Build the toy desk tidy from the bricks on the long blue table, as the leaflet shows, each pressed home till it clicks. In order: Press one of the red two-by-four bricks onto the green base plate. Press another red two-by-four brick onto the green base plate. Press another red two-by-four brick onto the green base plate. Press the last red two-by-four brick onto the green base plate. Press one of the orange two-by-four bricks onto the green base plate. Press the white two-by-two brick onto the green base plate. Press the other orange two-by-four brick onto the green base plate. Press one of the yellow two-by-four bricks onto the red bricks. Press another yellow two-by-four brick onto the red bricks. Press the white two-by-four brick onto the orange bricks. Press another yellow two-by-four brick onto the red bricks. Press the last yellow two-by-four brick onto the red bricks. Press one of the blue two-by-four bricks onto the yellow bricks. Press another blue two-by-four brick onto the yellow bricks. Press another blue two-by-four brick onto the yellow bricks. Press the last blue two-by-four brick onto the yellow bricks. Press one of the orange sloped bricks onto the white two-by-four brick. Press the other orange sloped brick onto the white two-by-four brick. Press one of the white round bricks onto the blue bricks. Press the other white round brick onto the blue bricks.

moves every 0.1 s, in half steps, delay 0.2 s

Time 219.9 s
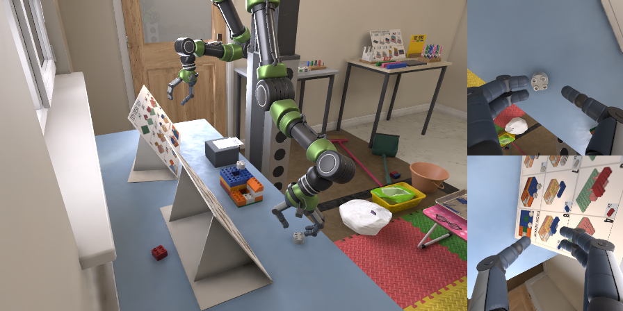C528 R437612598456584468423446465046t500468646i512531647m488532647e516564661 L550652425496600498404497529046t500532630i512470630m488470630e535574497

hold
hold
hold
hold
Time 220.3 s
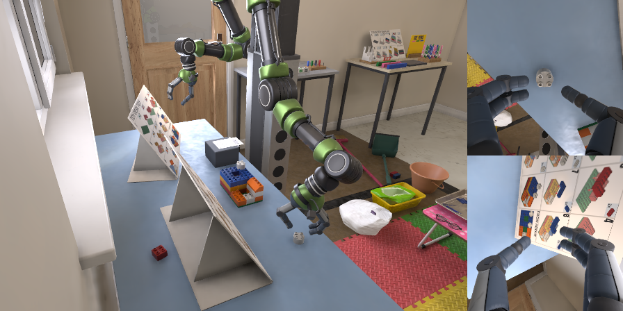C528 R437612598456584468423446465046t500468646i512531647m488532647e516564661 L552652425494600501401494515046t500532630i512470630m488470630e537573497

hold
L499498503
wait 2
L501498502
hold
L501498502
hold
L499502503t500499500
L499522503t500497499i500502500m500502500
L497542503500502500500t500497500i500503500m500503500
L496552501t500495498i500503499m500503499
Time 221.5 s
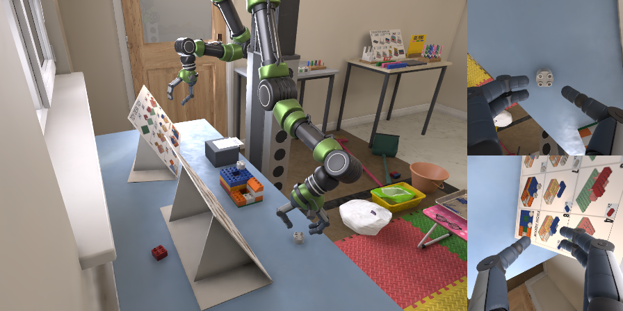C528 R437612598456584468423446465046t500468646i512531647m488532647e516564661 L552652425494600501401494515045t500532630i512470630m488470630e537573497

L498548501t500499500i500502500m500502500
L498530501t500496498i500503499m500503499
L501514502t500501501i500500501m500500501
hold
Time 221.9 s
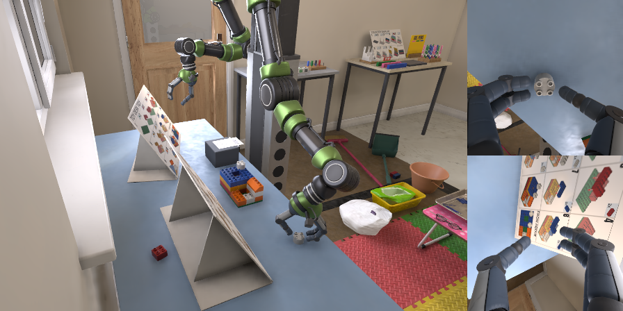C528 R437612598456584468423446465046t500468646i512531647m488532647e516564661 L551660425494600501402494516039t500528628i512472630m488472630e538572494

Lt500498502i500503501m500503501
Lt500496501i500505500m500505500
Lt500495500i500505500m500505500
Lt500495500i500505500m500505500
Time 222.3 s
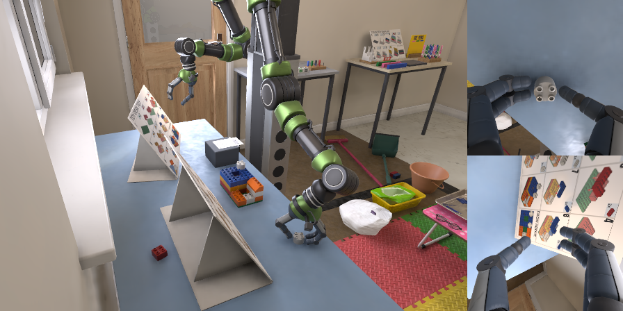C528 R437612598456584468423446465046t500468646i512531647m488532647e516564661 L551662425494600501401494516038t500528629i512473631m488473631e539571493

Lt500495500i500505500m500505500
Lt500495500i500505500m500505500
Lt500497498i500502499m500502499
Lt500492495i500506497m500505497
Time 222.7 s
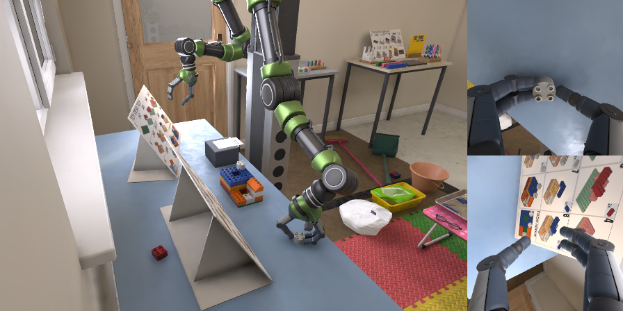C528 R437612598456584468423446465046t500468646i512531647m488532647e516564661 L551662425494600501401494516026t500522630i512479631m488479631e539571493

Lt500487492i500509495m500510495
Lt500486491i500511494m500511494
Lt500487493i500512494m500512494
hold
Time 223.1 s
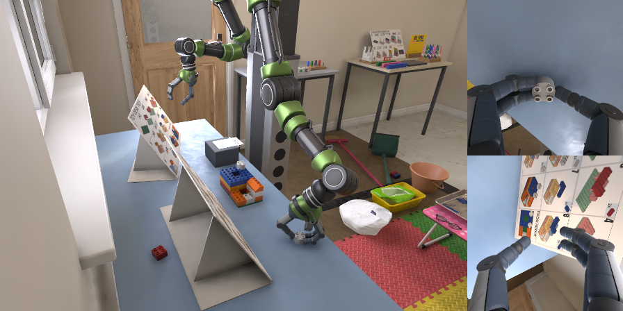C528 R437612598456584468423446465046t500468646i512531647m488532647e516564661 L551662425494600501401494516023t500520628i512480631m488479631e539571493

Lm500513494
Lt500489495
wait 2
L498486501
L499470503
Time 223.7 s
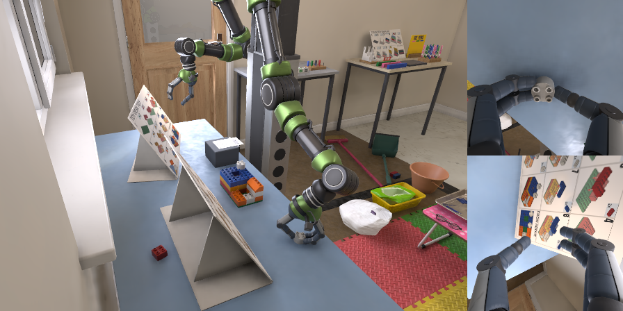C528 R437612598456584468423446465046t500468646i512531647m488532647e516564661 L551662425494600501401494516023t500519627i512480631m488479631e539571493

L493442511500494500500
L486422526499486498500
L469408557501478497500
L453408586501474497500
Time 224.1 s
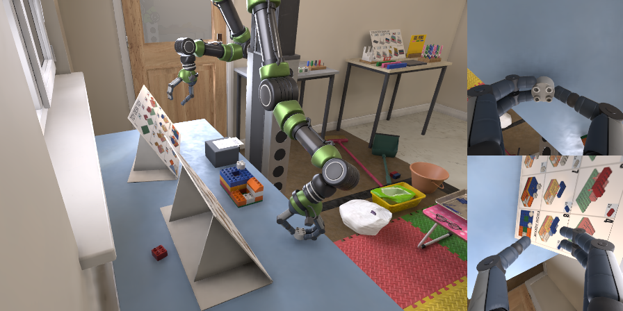C528 R437612598456584468423446465046t500468646i512531647m488532647e516564661 L551656426494600501401494515023t500519627i512480631m488479631e538572495

L439422612501472497500
L431440625501470497500
L425462633501470497500
L424478636501470497500
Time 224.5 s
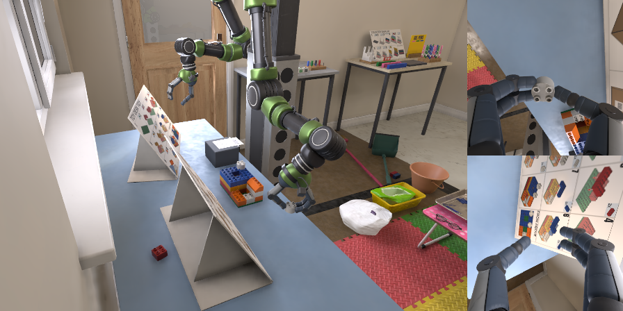C528 R437612598456584468423446465046t500468646i512531647m488532647e516564661 L543642440496600500400496500023t500519627i512480631m488479631e529579514

L424490636501470497500t500489496m500513493
L425496638502470499500
L425498638502470499500
L426498635501472497500
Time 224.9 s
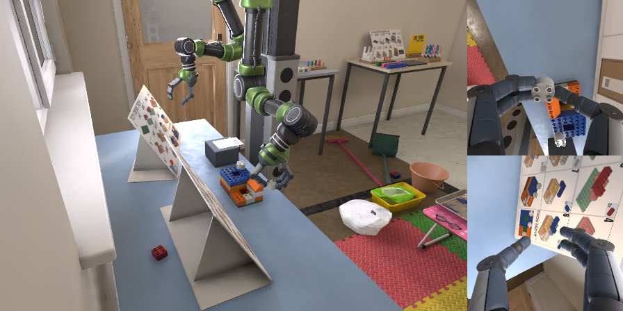C528 R436612598456584468423446465046t500468646i512531647m488532647e516564661 L531638462498600500402498482023t500519628i512480631m488479631e517580541

L435498619499476498500
L448502596499480498500
L468514560500486500500
L484526529
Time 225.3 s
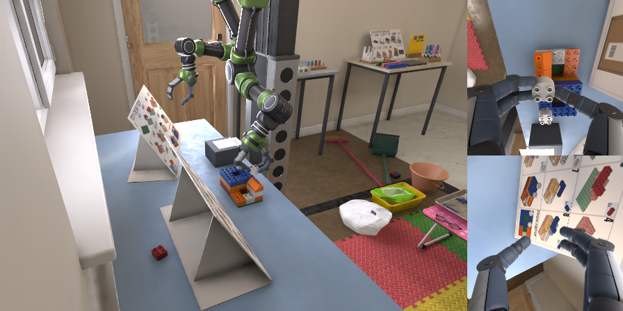C528 R436612599456584468423446465046t500468646i512531647m488532647e516564661 L519638484499600500406499467023t500520628i512480631m488479631e508572567

L496532508
L500530500
hold
L500510500
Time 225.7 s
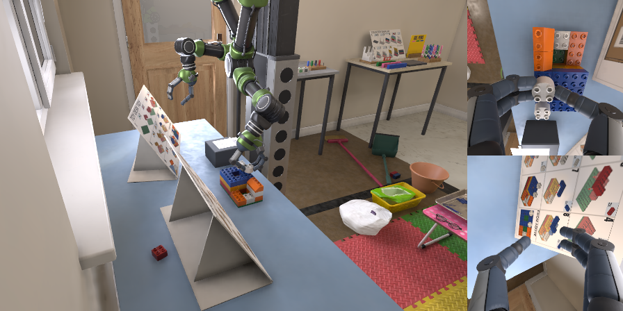C528 R436612599456584468423446465046t500468646i512531647m488532647e516564661 L516642490499600500407499463023t500520628i512480631m488479631e507567576

hold
hold
hold
hold
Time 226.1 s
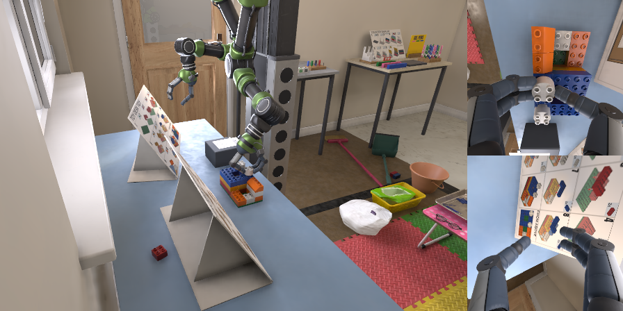C528 R436612599456584468423446465046t500468646i512531647m488532647e516564661 L516644490499600500407499463023t500520628i512480631m488479631e507568575

hold
L501500497
hold
hold
Lt500489496i500512493m500514492
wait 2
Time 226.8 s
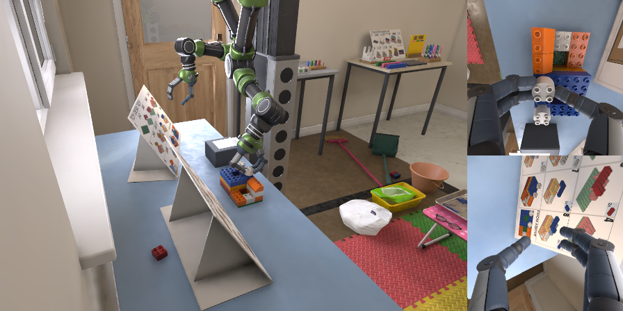C528 R436612599456584468423446465046t500468646i512531647m488532647e516564661 L516644489499600500407499463023t500520628i512480631m488479631e507568575

L501504502499504498500
L501508504499508498500
L501512504
L501514502
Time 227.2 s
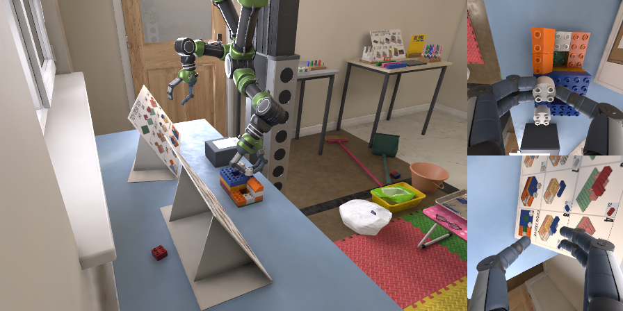C528 R436612599456584468423446465046t500468646i512531647m488532647e516564661 L516644489499600500407499463023t500520629i512481630m488480630e507568575

L500514500
L500516500
L501522502
L501524502
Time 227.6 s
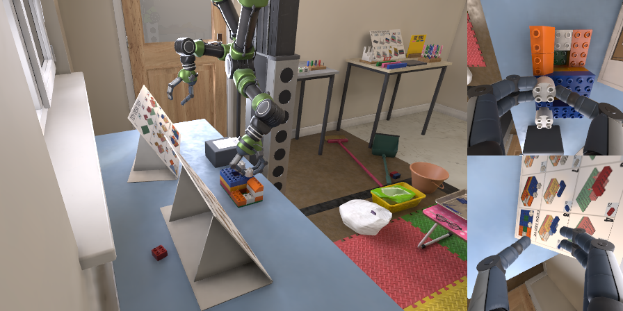C528 R436612599456584467423446465046t500468646i512531647m488532647e516564661 L516645490500600500406500466023t500520629i512481630m488480630e507568575

L499524503t500486492i500510496m500511497
hold
hold
hold
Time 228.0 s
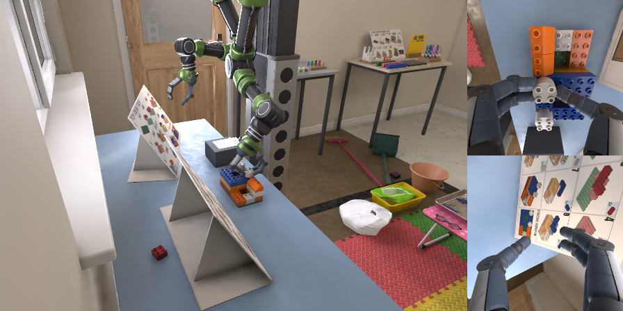C528 R436612599456584467423446465046t500468646i512531647m488532647e516564661 L516646490500600500406500466023t500521628i512482629m488479627e507568575

hold
L501508502
L501496502
L501494502
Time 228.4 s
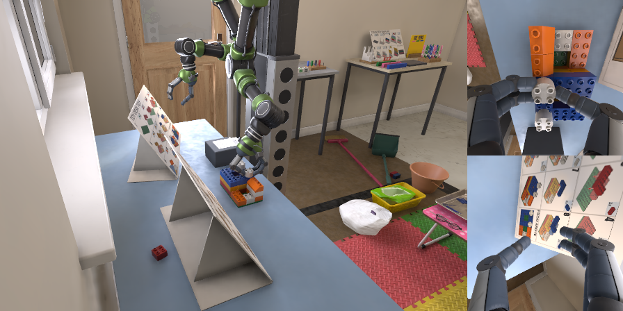C528 R436612599456584467423446465046t500468646i512531647m488532647e516564661 L516646490500600500406500466022t500520627i512481628m488480627e508568575

L501494502
L500494500500500500500
hold
hold
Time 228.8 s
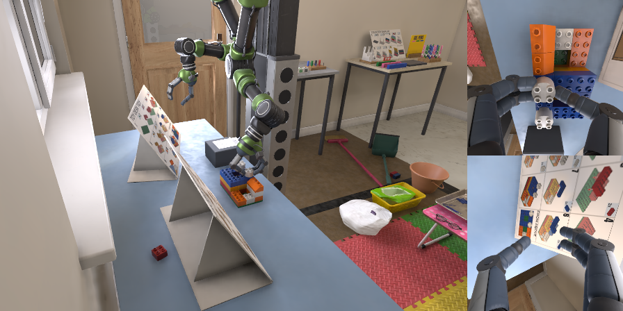C528 R436612598456584468423446465046t500468646i512531647m488532647e516565661 L516646490500600500406500466022t500520628i512480630m488481629e507568575

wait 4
L502502499
L502508499
L500512500
L500516500
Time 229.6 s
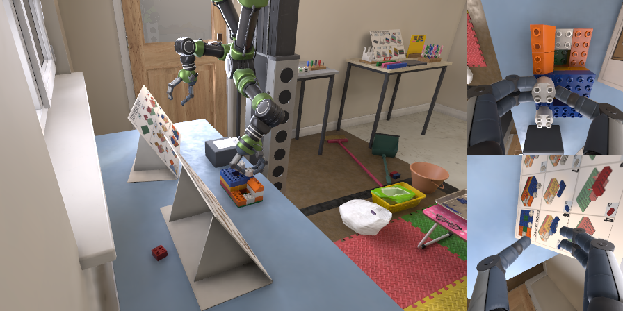C528 R436612599456584468423446465046t500468646i512531647m488532647e516564661 L516645490500600500406500466022t500520628i512480630m488481629e507568575

L500518500
L500522500
L500518500500502500500
hold
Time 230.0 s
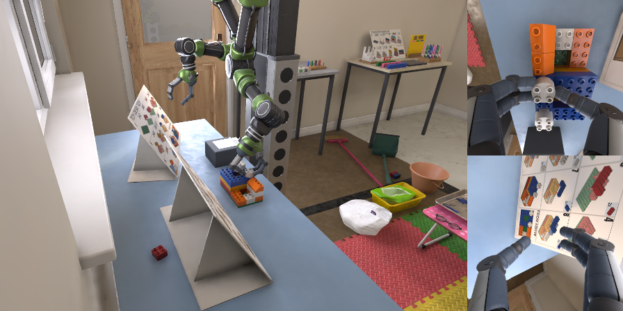C528 R436612599456584467423446465046t500468646i512531647m488532647e516564661 L516647490500600500406500466022t500519627i512480630m488481629e507568575

hold
hold
L500508500500490500500t500491496i500508498m500508498
L500500500501480502500t500497499i500503500m500503500
L500496500501480502500t500501500i500499500m500499500
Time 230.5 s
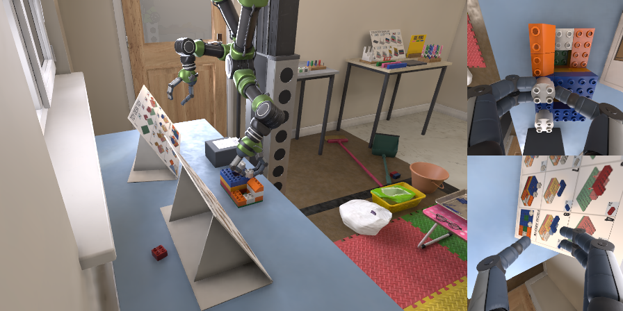C528 R436612599456584467423446465046t500468646i512531647m488532647e516564661 L516647490500600499406500466022t500519627i512480629m488480628e507568575

L500488500
L500470500t500501500i500499500m500498500
L502452499t500500501i500501500m500500501
L500460500t500494499i500505499m500505500
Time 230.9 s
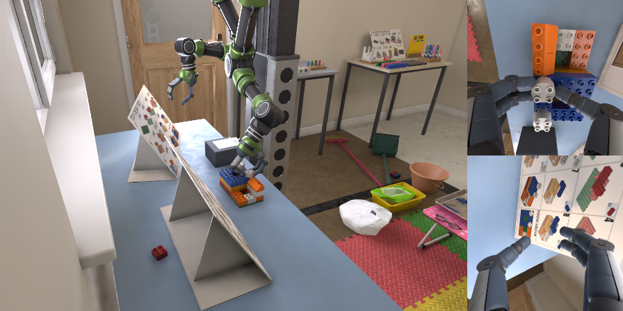C528 R436612599456584468423446465046t500468646i512531647m488532647e516565661 L516647490500600500409500458025t500521627i512479630m488479629e506567576

L502480499t500488495i500510497m500509497
L502502499t500487493i500511495m500511496
L504512499t500490495i500510495m500510496
L504520499t500494498i500509496
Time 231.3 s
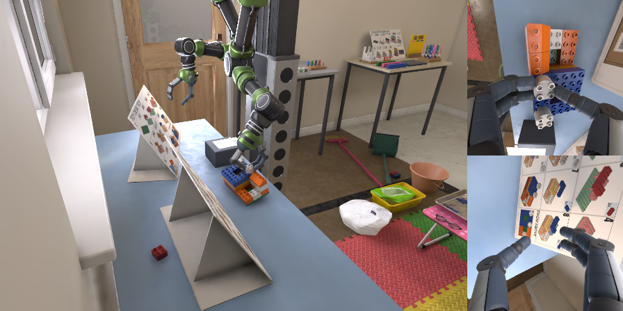C528 R436612599456584467423446465046t500468646i512531647m488532647e516565661 L516640490500600500409499458024t500520628i512479631m488479630e506567577

L502524499t500494498
L499526498t500493497i500510496m500509496
L500522500t500490495m500509496
hold
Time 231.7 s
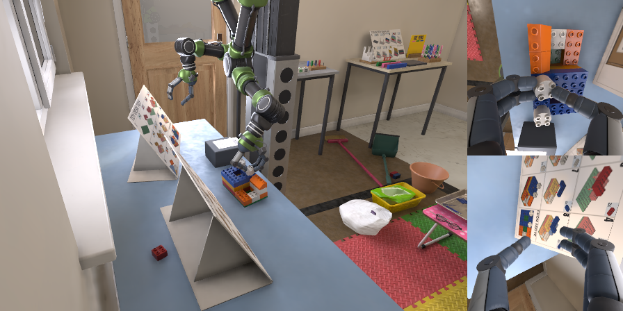C528 R436612599456584467423446465046t500468646i512531647m488532647e516564661 L517643490499600500409499457019t500518627i512481630m488481630e505567576

hold
Lt500489495i500510496m500509496
hold
hold
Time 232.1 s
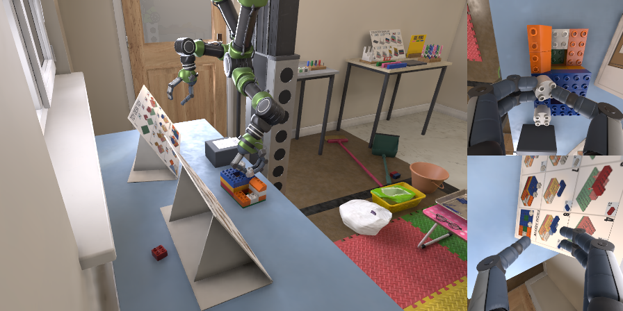C528 R436612599456584467423446465046t500468646i512531647m488532647e516564661 L516644490499600499409499457019t500517626i512481630m488482630e506567576

L500516500
L500520500
hold
hold
Lm500511496
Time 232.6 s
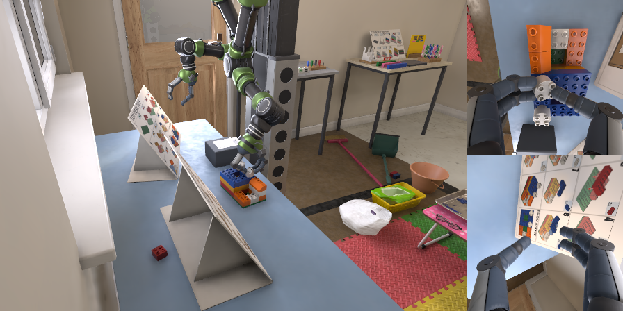C528 R436612599456584467423446465046t500468646i512531647m488532647e516564661 L516645490499600499409499457019t500517626i512481630m488481630e506567576

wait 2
Lt500495498i500506498m500506498
Lt500499500i500501500m500501500
L502514499t500501500i500500501m500500501
L500510500t500500501i500501500m500501500
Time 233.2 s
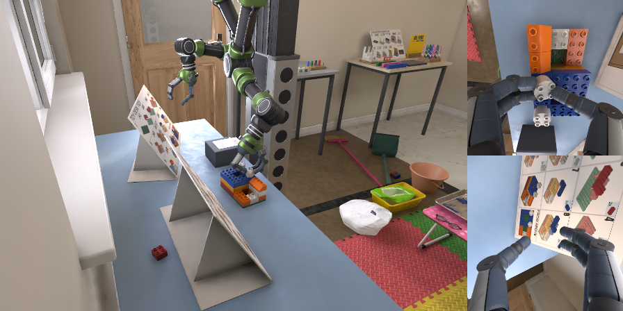C528 R436612599456584467423446465046t500468646i512531647m488532647e516564661 L516645490499600499409499458019t500517625i512480630m488481630e506567576

L500506500m500501500
L500502500t500505505i500501500
L499500498t500503504i500503499m500503499
L499498498t500500502i500504499m500504499
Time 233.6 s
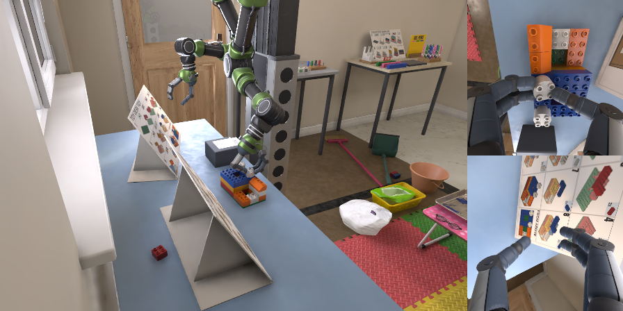C528 R436612599456584467423446465046t500468646i512531647m488532647e516565661 L517645490499600499410499457020t500517624i512479630m488479630e506567576

L499496498
L499496498t500499501
Lt500500501i500501500m500502500
L500498500t500500501m500501500
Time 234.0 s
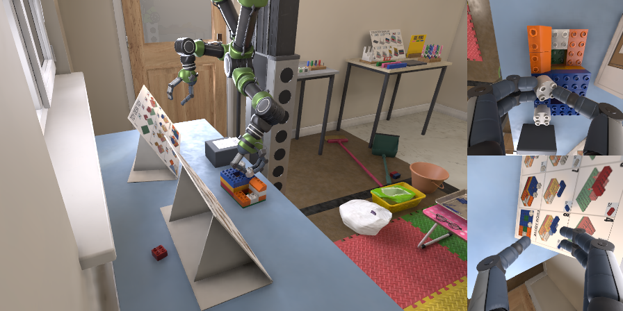C528 R436612599456584467423446465046t500468646i512531647m488532647e516565661 L517644490500600499409499457020t500519627i512481630m488481630e506567576

Li500500501
Lt500500501
Li500499500m500501500
Lt500501500m500499500
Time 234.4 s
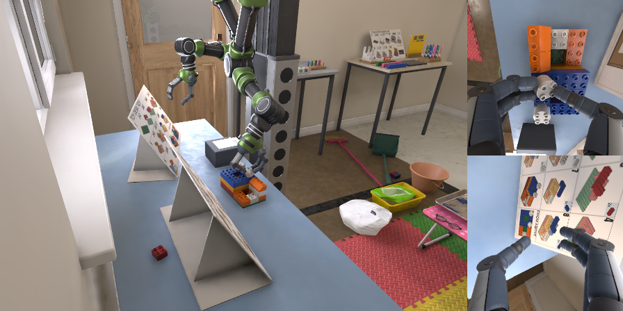C528 R436612599456584467423446465046t500468646i512531647m488532647e516565661 L516644490500600500409499458022t500520629i512481630m488481630e506567576

Lm500500499
L502500499t500500499i500501500m500501500
L503498501t500501500i500499500m500499500
L504498501t500503500i500497500m500497500
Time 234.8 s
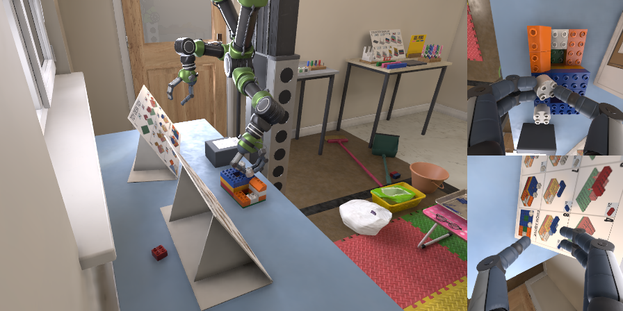C528 R436612599456584468423446465046t500468646i512531647m488532647e516564661 L516644490500600500409499458023t500521629i512480630m488481630e506567576

L503496501t500502500i500498500m500498500
L503496501t500503500i500497500m500497500
L500494500t500507500i500492500m500492500
L499492498t500507501m500492500
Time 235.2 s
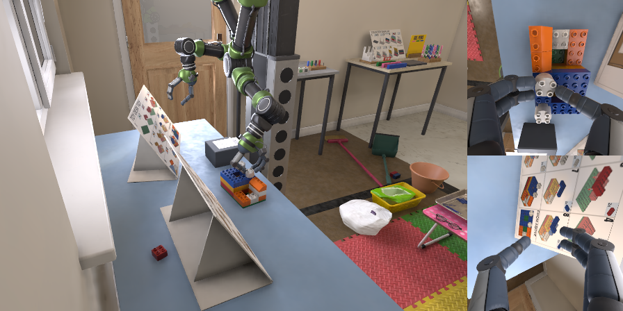C528 R436612599456584468423446465046t500468646i512531647m488532647e516564661 L517643490500600500409499458027t500523629i512478630m488479630e505567576

L497492499
hold
hold
Lt500501500
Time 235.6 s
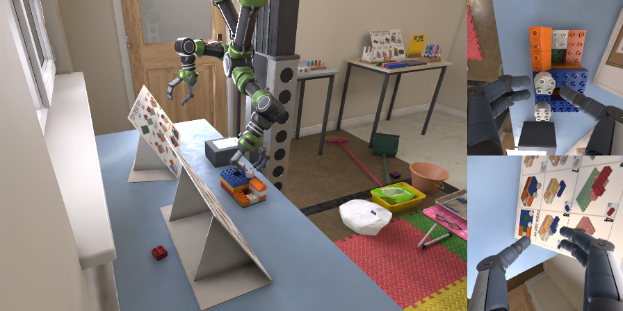C528 R436612599456584468423446465046t500468646i512531647m488532647e516564661 L517642490500600500409500457041t500530629i512471630m488471631e505567577

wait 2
L501502497500516500500
L501504496500532500500
L502508495500546500500
L502512495502548499500
L501516497502534499500t500497499i500502500m500502500
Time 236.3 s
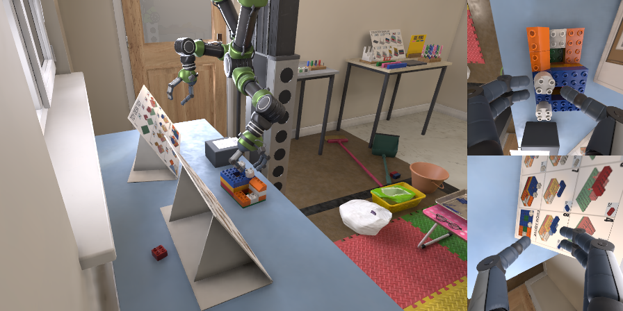C528 R436612599456584467423446465046t500468646i512531647m488532647e516564661 L517642490500600499407500464043t500531629i512471630m488471631e506568576

L501520497500518500500t500497500i500503500m500503500
L500516500t500495500i500505500m500505500
Lt500496500i500505500m500505500
Lt500495500i500505500m500505500
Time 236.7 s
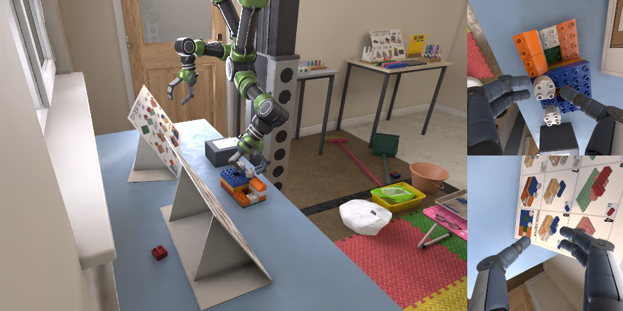C528 R436612598456584468423446465046t500468646i512531647m488532647e516564661 L517644489500600500401500485040t500529629i512472630m488472631e508570572

Lt500495500i500505500m500505500
Lt500495500i500505500m500505500
Lt500498500i500505500m500502500
Lt500501500i500505500m500500499
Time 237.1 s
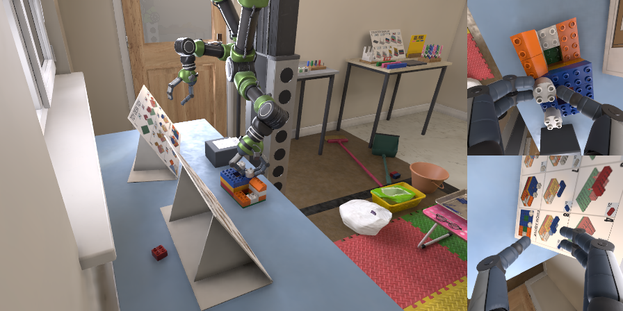C528 R436612599456584468423446465046t500468646i512531647m488532647e516564661 L517645489500600500401500486029t500523629i512478630m488478631e508570571

Lt500496498i500502499m500503498
Lt500490495i500505497m500507497
Lt500488494i500506497m500508497
Lt500490495m500509497
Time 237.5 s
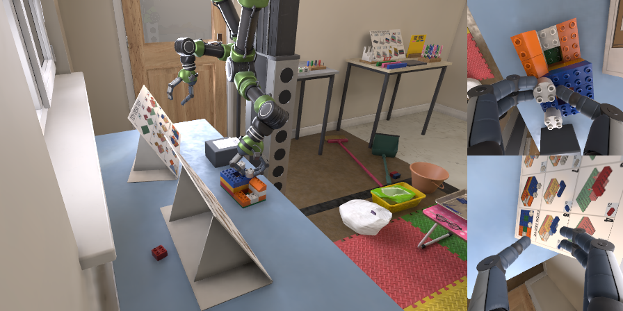C528 R436612599456584468423446465046t500468646i512531647m488532647e516564661 L517645489500600500401500486026t500523629i512481631m488478630e508570571

Li500507496m500510496
Lt500492497i500508496
hold
hold
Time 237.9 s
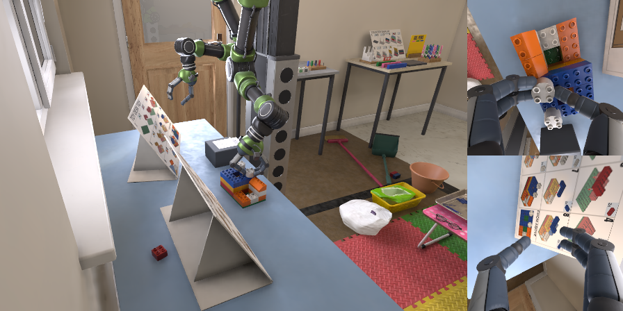C528 R436612599456584468423446465046t500468646i512531647m488532647e516564661 L517645489500600500401500486024t500519627i512480631m488478631e508570571

L500498500
L500494500500498500500m500511495
L503492501497484499500t500491496i500509496
L503494503496468499500
